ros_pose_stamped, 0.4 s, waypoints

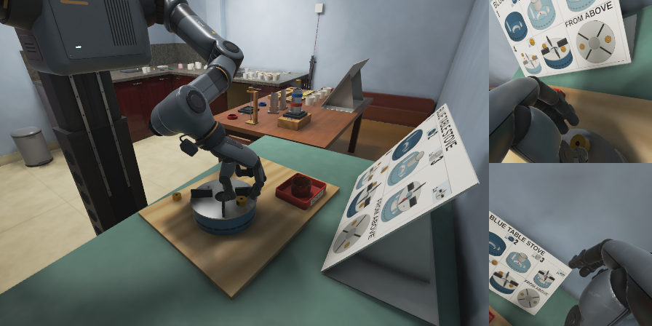R 598 69 557, 0 0 -100, 100 0 0, 96, tips 17 -13 122, 29 106 123, 6 107 125, -18 107 121. L 563 -17 105, 0 -1 -100, -71 -70 0, 28, tips 17 -25 123, 26 -70 125, 6 -69 125, -13 -40 66. Camera 823 -386 424, -50 73 -47, 83 56 -1
right_pose: {position: {x: 0.5983, y: 0.0686, z: 0.5574}, orientation: {x: -0.707, y: -0.707, z: 0.001, w: 0.000}}
right_gripper: {position: 0.0960}
right_thumb: {thumb_x: 0.0168, thumb_y: -0.0127, thumb_z: 0.1219}
right_index: {index_x: 0.0291, index_y: 0.1059, index_z: 0.1235}
right_middle: {middle_x: 0.0056, middle_y: 0.1070, middle_z: 0.1246}
right_ring: {ring_x: -0.0180, ring_y: 0.1068, ring_z: 0.1211}
left_pose: {position: {x: 0.5632, y: -0.0166, z: 0.1047}, orientation: {x: 0.922, y: -0.387, z: 0.002, w: 0.002}}
left_gripper: {position: 0.0283}
left_thumb: {thumb_x: 0.0174, thumb_y: -0.0246, thumb_z: 0.1231}
left_index: {index_x: 0.0256, index_y: -0.0696, index_z: 0.1249}
left_middle: {middle_x: 0.0056, middle_y: -0.0691, middle_z: 0.1248}
left_ring: {ring_x: -0.0131, ring_y: -0.0403, ring_z: 0.0663}

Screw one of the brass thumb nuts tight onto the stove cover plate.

right_pose: {position: {x: 0.5983, y: 0.0690, z: 0.5576}, orientation: {x: -0.707, y: -0.707, z: 0.000, w: 0.000}}
left_pose: {position: {x: 0.5610, y: -0.0167, z: 0.1039}, orientation: {x: 0.982, y: -0.189, z: -0.003, w: -0.005}}
left_gripper: {position: 0.0282}
left_thumb: {thumb_x: 0.0173, thumb_y: -0.0244, thumb_z: 0.1231}
left_index: {index_x: 0.0254, index_y: -0.0695, index_z: 0.1249}
left_middle: {middle_x: 0.0056, middle_y: -0.0692, middle_z: 0.1249}
left_ring: {ring_x: -0.0134, ring_y: -0.0410, ring_z: 0.0657}
